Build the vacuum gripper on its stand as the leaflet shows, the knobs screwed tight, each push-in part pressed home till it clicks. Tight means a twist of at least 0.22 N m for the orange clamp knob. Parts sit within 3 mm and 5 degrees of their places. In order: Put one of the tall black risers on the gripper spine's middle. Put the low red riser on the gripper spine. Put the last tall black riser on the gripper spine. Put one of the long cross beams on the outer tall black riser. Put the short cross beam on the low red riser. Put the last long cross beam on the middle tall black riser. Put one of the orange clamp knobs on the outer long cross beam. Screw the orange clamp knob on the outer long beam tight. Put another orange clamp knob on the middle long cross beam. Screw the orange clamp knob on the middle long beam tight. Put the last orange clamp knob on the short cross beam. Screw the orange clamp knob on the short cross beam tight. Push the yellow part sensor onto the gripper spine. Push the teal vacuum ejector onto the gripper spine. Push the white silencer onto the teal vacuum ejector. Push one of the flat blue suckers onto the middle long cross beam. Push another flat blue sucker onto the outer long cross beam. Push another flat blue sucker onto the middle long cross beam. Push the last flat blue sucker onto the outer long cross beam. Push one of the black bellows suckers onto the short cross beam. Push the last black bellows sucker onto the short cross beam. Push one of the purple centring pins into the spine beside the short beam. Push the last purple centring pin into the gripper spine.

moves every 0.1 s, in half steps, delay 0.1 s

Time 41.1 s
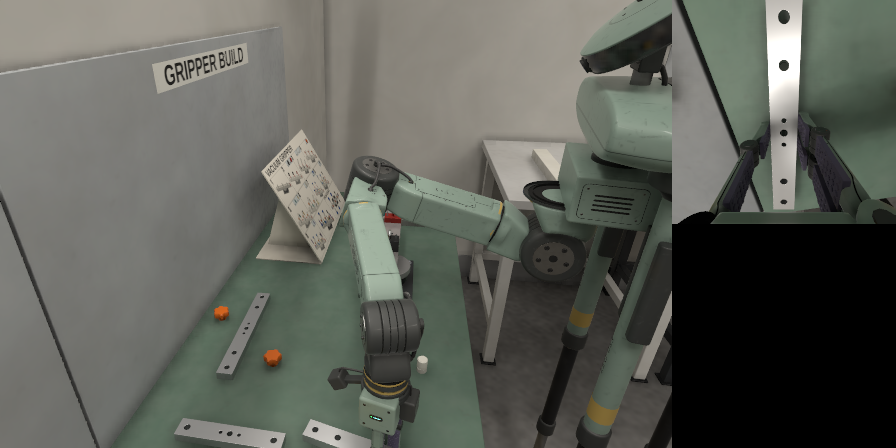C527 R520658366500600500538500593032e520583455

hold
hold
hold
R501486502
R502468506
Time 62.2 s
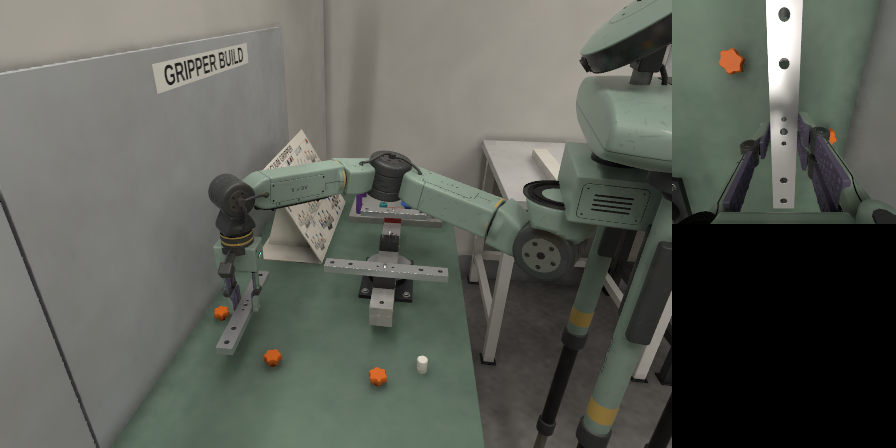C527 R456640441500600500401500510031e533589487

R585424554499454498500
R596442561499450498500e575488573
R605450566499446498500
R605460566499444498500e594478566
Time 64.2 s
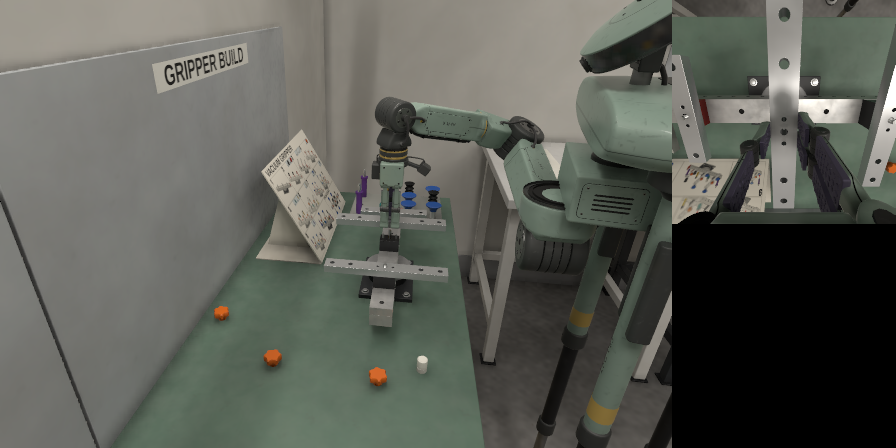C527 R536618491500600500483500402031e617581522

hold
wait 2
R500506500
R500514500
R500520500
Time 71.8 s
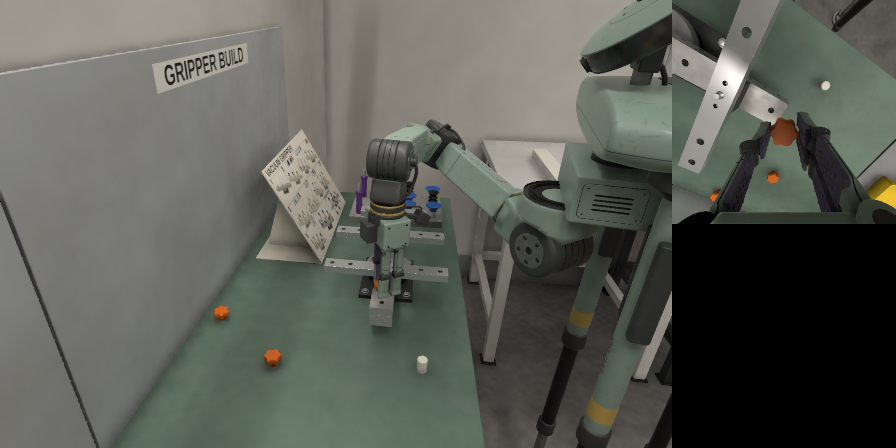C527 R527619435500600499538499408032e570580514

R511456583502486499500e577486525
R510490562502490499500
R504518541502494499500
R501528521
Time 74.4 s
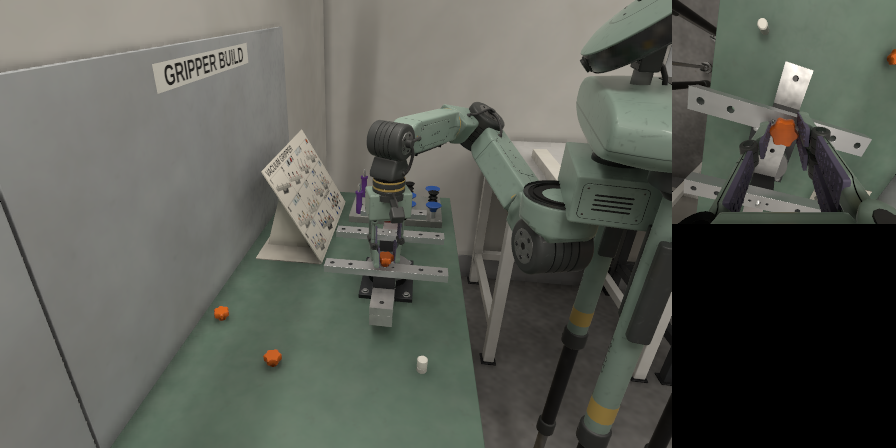C527 R529621451500600500400500498032e589571518

R498502501500622500500e500500500
R498502501500622500500e499504503
R500502500500620500500e500500500
R500502500500622500500e500502500
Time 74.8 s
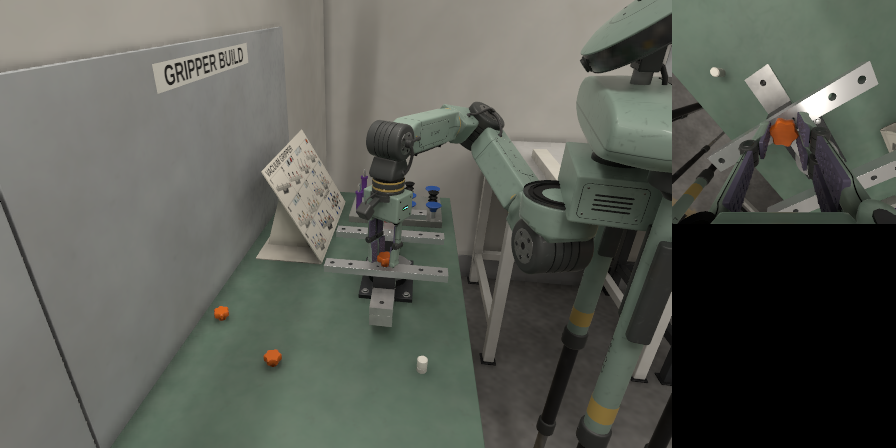C527 R529621452500600500442500582032e589571518

R501502502500620500500e502500499
R501502502500620500500e498504501
R501502502500620500500e502498499
R500502500500622500500e500500500
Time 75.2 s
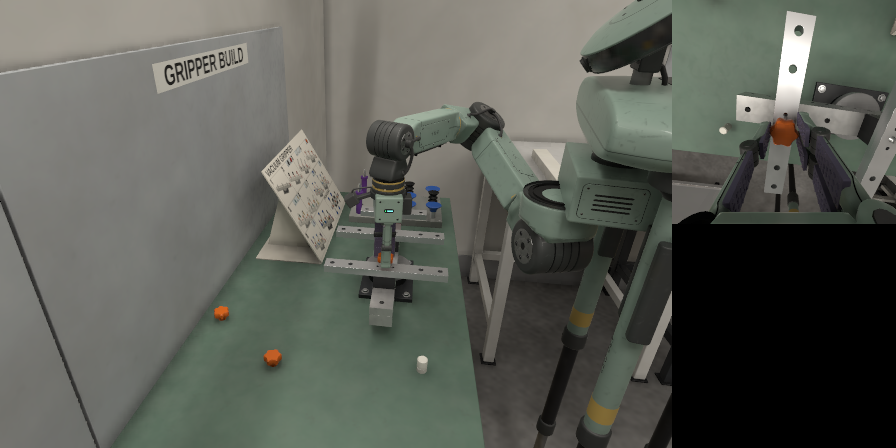C527 R529621452500600500524500597032e590571518

R500502500500624500500e502498499
R500502500500622500500e498504501
R500502500500622500500e500500500
R500502500500612500500e504496501
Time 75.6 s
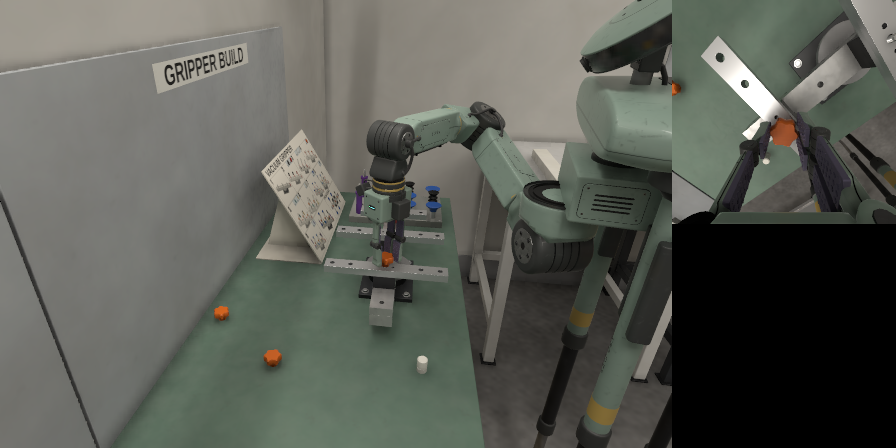C527 R529621452500600500584500554032e590571518

R500502500500574500500
hold
hold
R500502500500500500500
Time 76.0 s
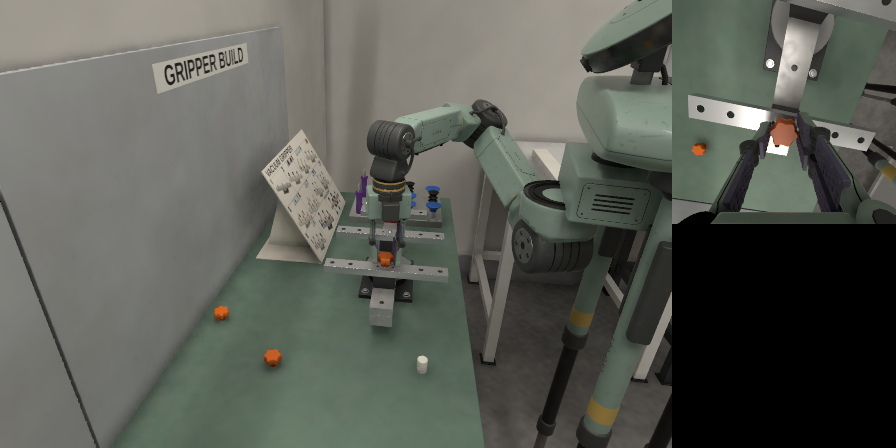C527 R529621452500600500600500503032e591570517

hold
R500502500500498500510
R500502500500488500508
R500500500500470500500
R499498498500434500500e475542513
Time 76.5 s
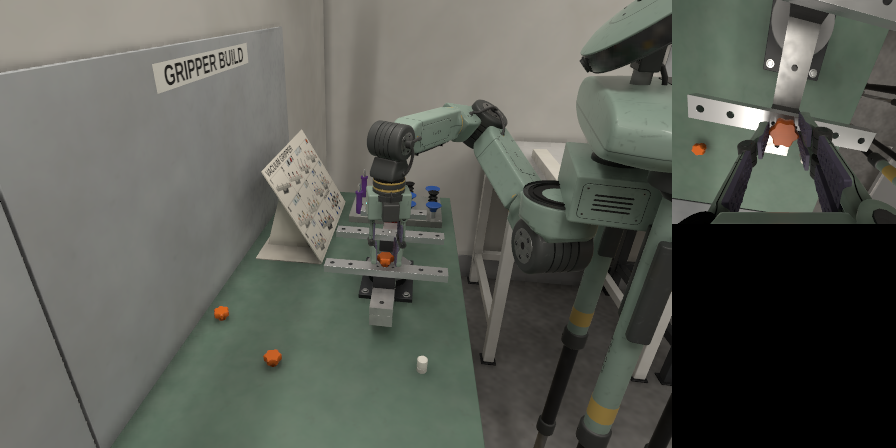C527 R529621452500600500600500508041e590571518

R497500499500402500500
R497502499500384500500e474542510
R500500500500380500500e486522503
R500498500500380500500e491508499
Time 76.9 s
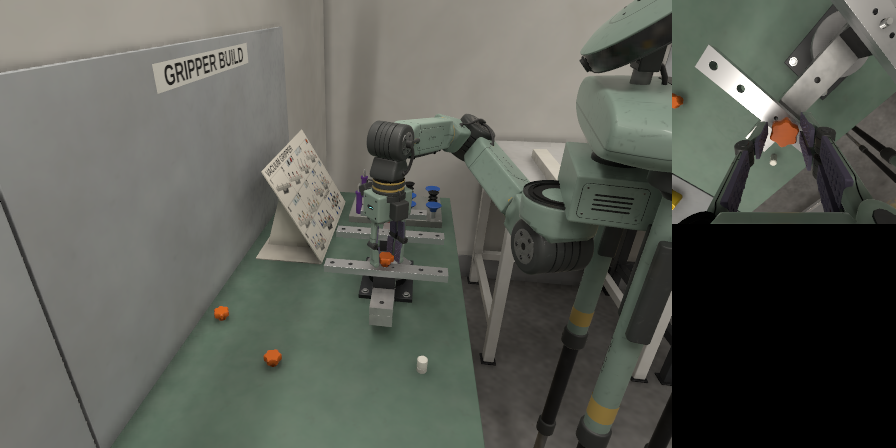C527 R529621452500600500579500562040e586579520

R499500498500382500500e497498499
R499502498500380500500e499496498
R499500498500380500500e498502501
R500500500500380500500e500500500
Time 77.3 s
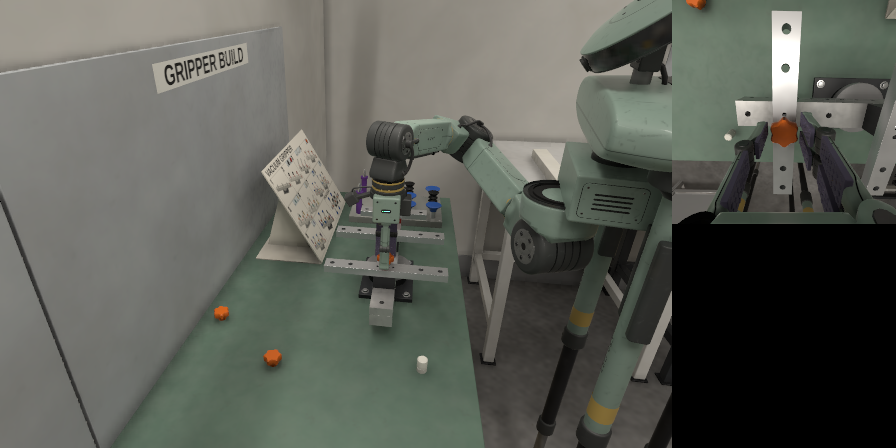C527 R529621452500600500495500600040e585580520

R500500500500380500500e502496499
R502500499500380500500e498502501
R501500497500378500500e499504503
R502500499500380500500e502498499
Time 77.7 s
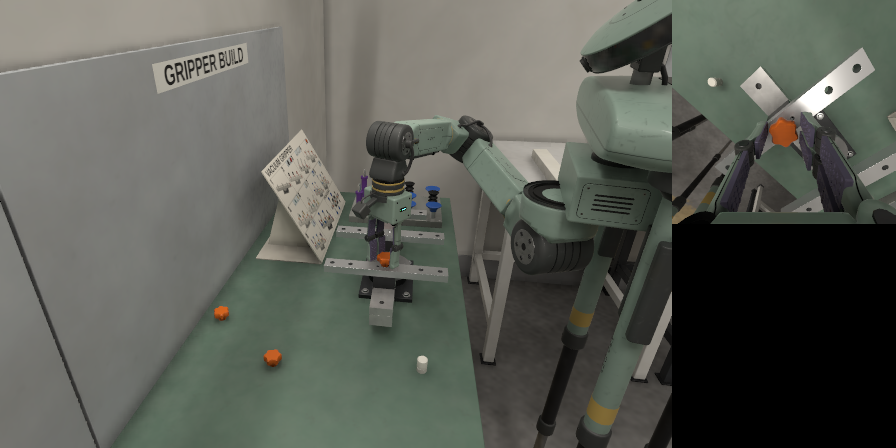C527 R529621451500600500421500562040e584580520

R500500500500380500500e500500500
R500500500500378500500e499504503
R500500500500378500500e503498501
R503500501500380500500e508490499
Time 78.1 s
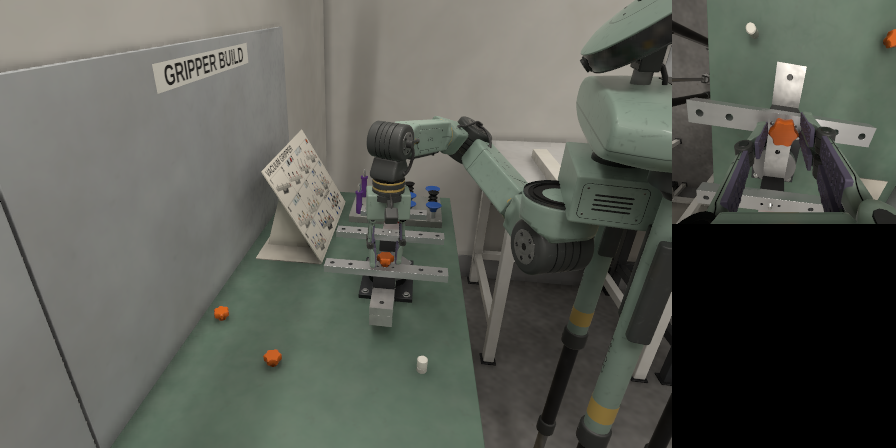C527 R529621451500600500402500480040e584580520

R503500501500380500500e504498501
R501500502500378500500e501504502
R500500500500380500500e502498499
R500500500500380500500e502498499
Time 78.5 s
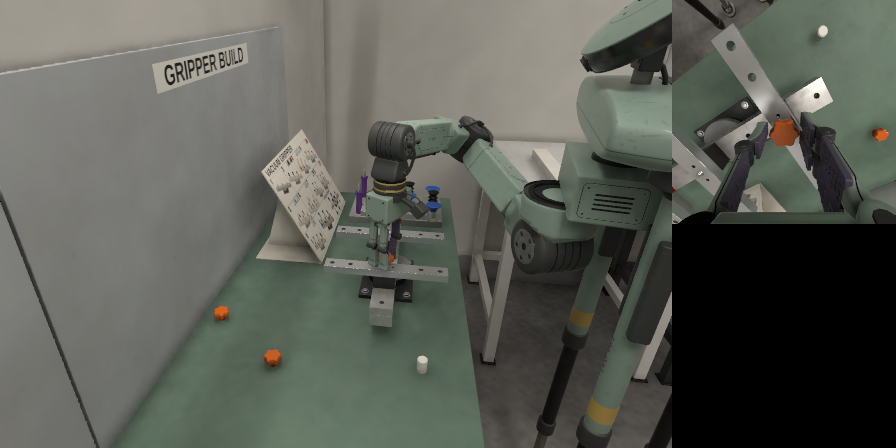C527 R529621452500600500450500413040e585580520

R500500500500378500500e496508501
R499500503500380500500e496508501
R499500503500386500484e492514503
R501500502500428500500
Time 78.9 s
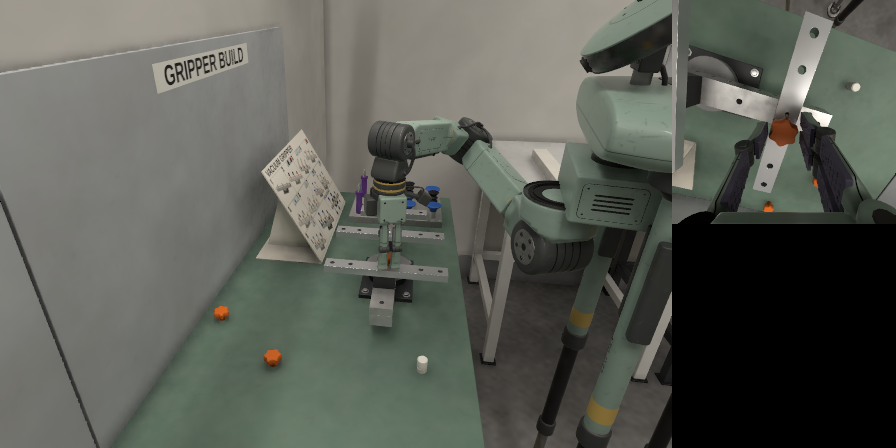C527 R529621452500600500523500403040e585581520

R500502500500468500500
hold
R500502500
hold
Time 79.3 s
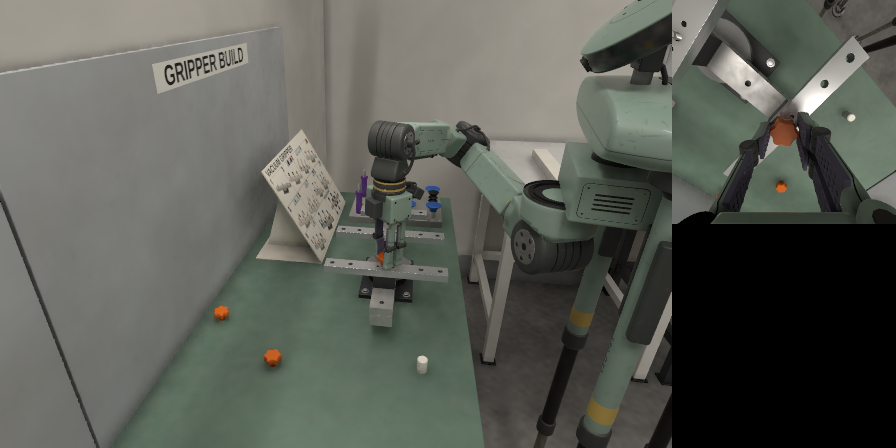C527 R529621452500600500553500415032e583583521

hold
R500502500500502500490
hold
hold
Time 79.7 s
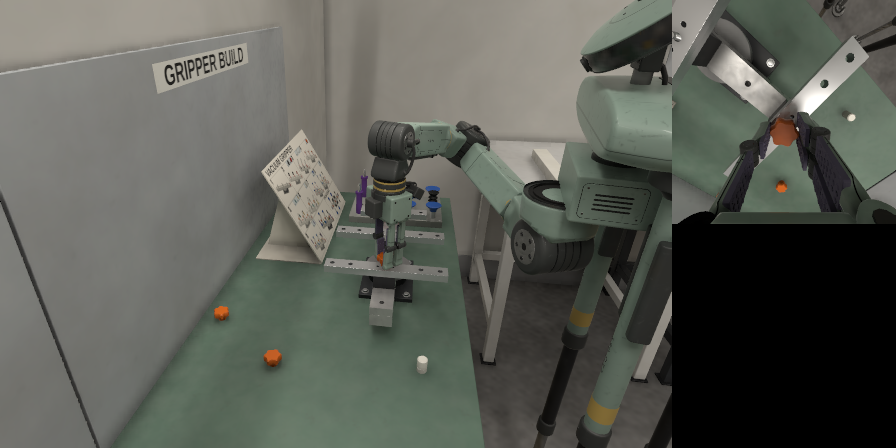C527 R529621452500600500553500415032e583583521

hold
hold
R500502500500548500500
R499502498500598500500e532442488
R499502498500624500500
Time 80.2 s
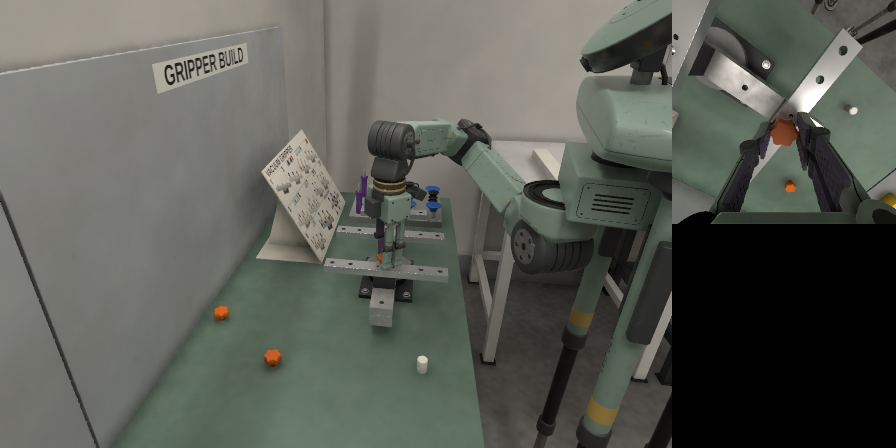C527 R529621452500600500523500403032e586578520

R499502498500622500500e523454487
R499502498500622500500e508480493
R499502498500622500500e501494497
R499502498500624500500e499498498
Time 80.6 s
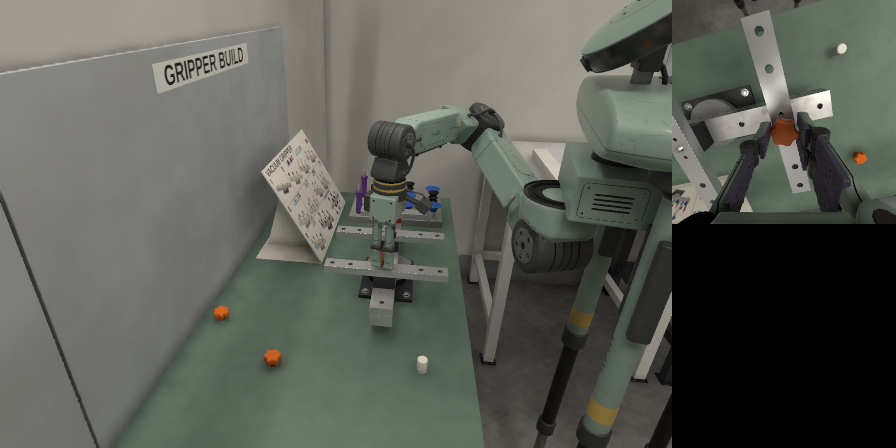C527 R529621452500600500440500420032e590571518

R499502498500622500500e496502499
R499502498500622500500e497498499
R498502501500622500500e498502501
R498502501500624500500e500500500
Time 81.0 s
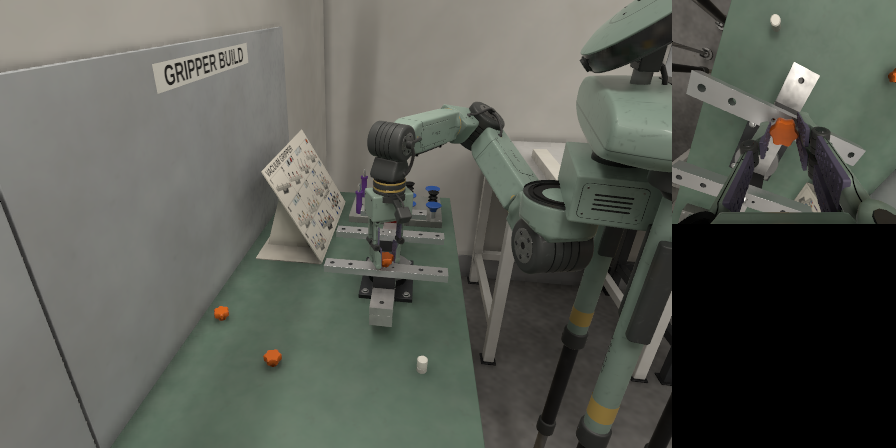C527 R529621451500600500401500483032e590571518

R498502501500624500500e498502501
R498502501500620500500e496506501
R498502501500624500500e498502501
R500500500500622500500e504494499
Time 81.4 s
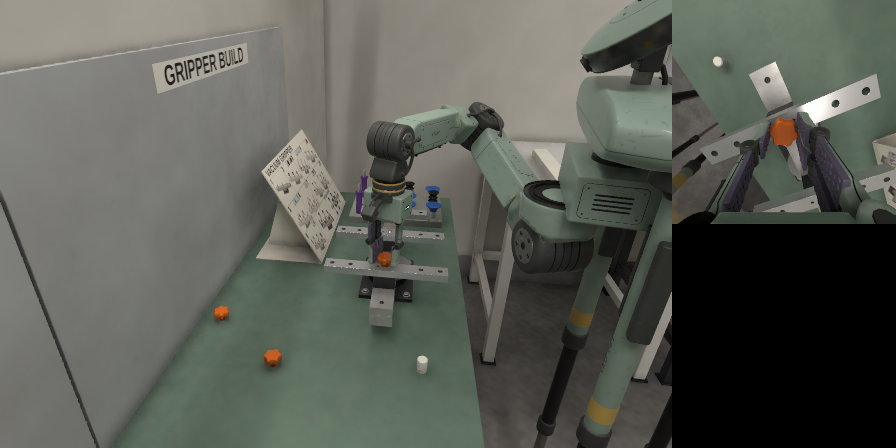C527 R529621452500600500431500573032e589571518

R500500500500624500500e502496499
R500500500500624500500e497508503
R500500500500622500500e501504504
R500500500500624500500e503500501
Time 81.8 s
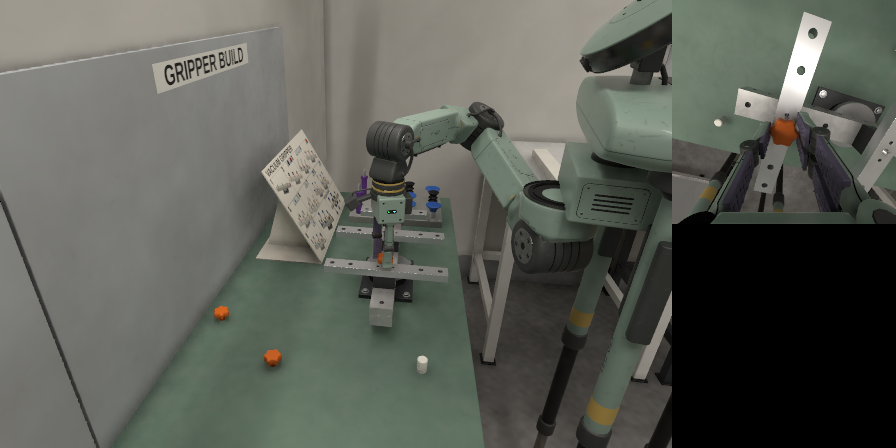C527 R529621452500600500511500599032e589571518

R500500500500624500500e503500501
R500500500500624500500e501504504
R500500500500624500500e505498502
R500500500500622500500e504498501
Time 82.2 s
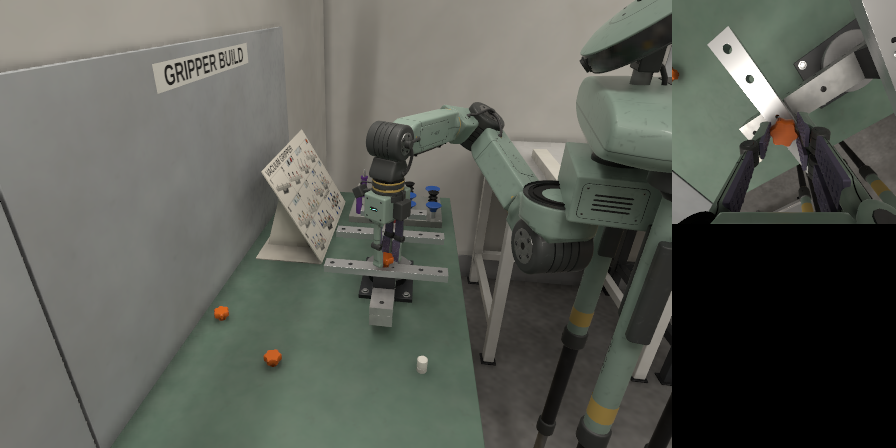C527 R529621452500600500583500555032e590571518

R500500500500616500500e499506503
R500500500500574500500
R500500500500530500500e499504503
hold
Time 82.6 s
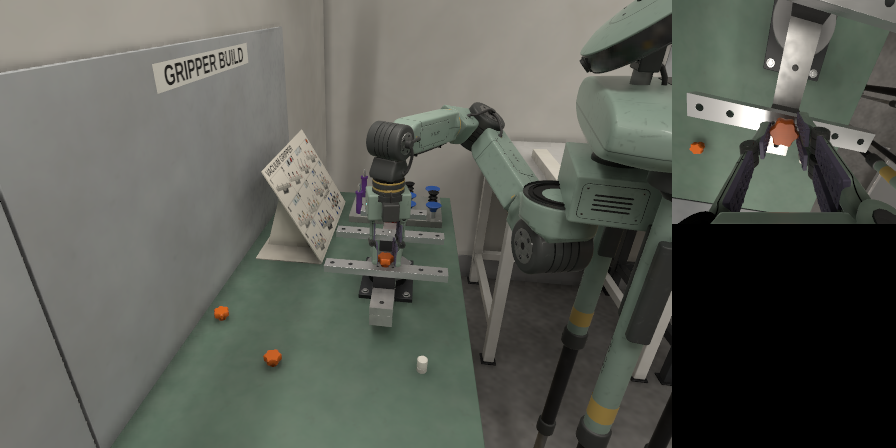C527 R529621452500600500600500503032e590571518

hold
R500500500500488500510
R500500500500470500508
R500500500500434500500
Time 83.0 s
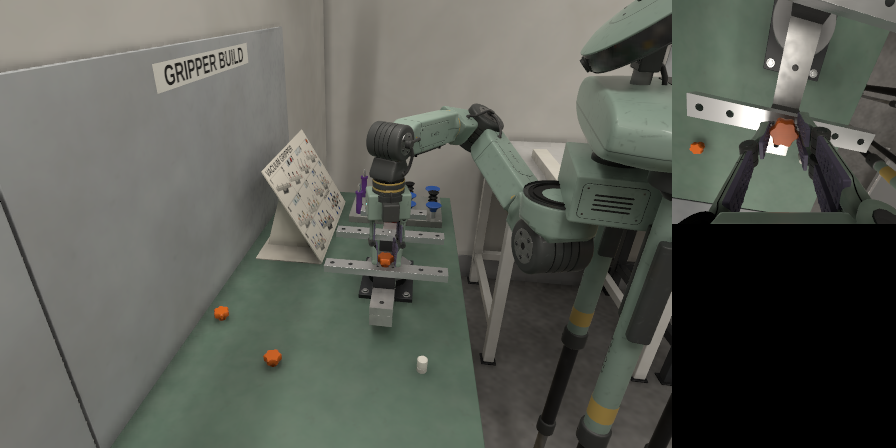C527 R529621452500600500599500512039e589573518

R498500501500402500500
R497500499500382500500e478538510
R499500498500380500500e490512502
R499500498500378500500e496504501
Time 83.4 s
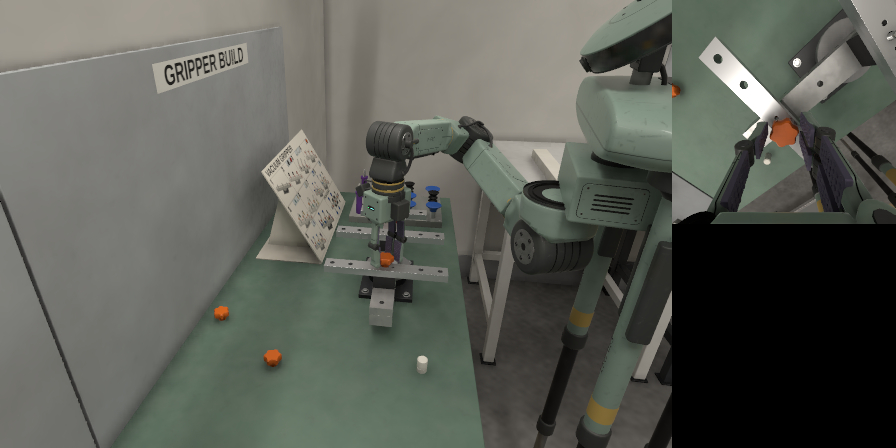C527 R529621452500600500564500577040e585580520

R499500498500380500500e498502501
R500500500500382500500e502496499
R500500500500380500500e500500500
R502500499500380500500e498504501
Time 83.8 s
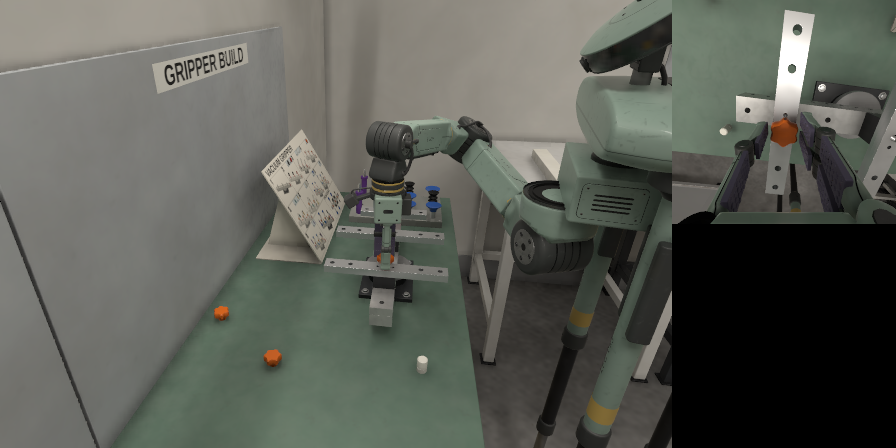C527 R529621452500600500484500599040e584580520

R499500498500378500500e501500502
R501500497500378500500e503496501
R502500499500382500500e504496501
R500500500500380500500e503498501
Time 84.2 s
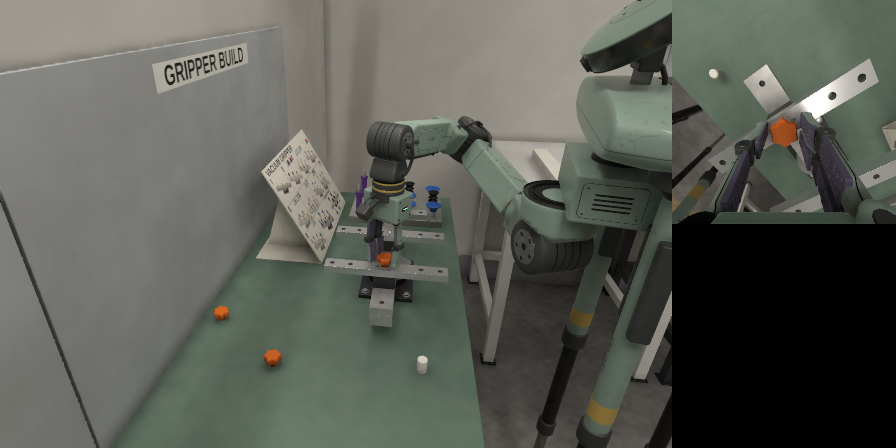C527 R529621451500600500421500561040e584580520

R500500500500380500500e504494501
R502500499500380500500e502498499
R502500499500380500500e501506502
R500500500500378500500e500502500
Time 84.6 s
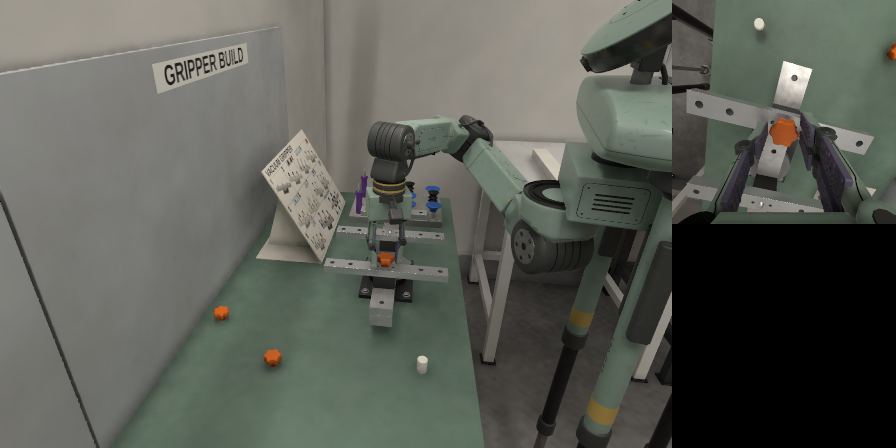C527 R529621451500600500405500470040e585580520

R500500500500380500500e502496499
R501500502500380500500e501502502
R501500502500380500500e501504502
R501500502500380500500e502500499
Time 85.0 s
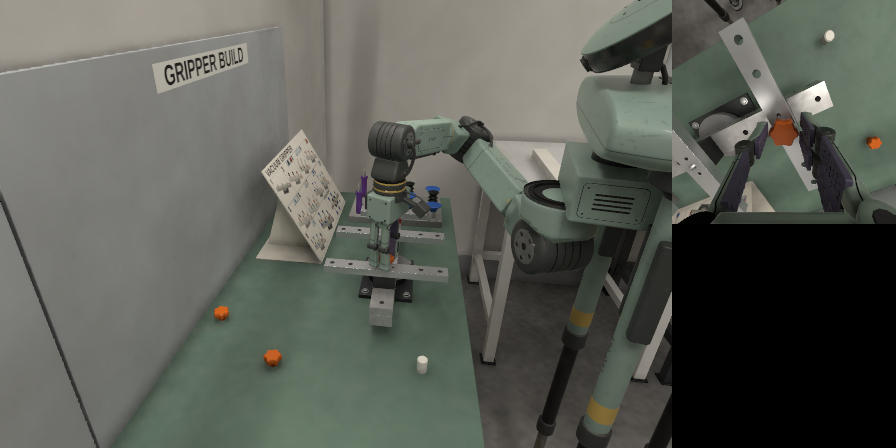C527 R529621452500600500460500408040e585580520

R501500502500380500500e500502500
R500500500500378500500e496506501
R498500501500390500485
R500502500500426500500e486524503
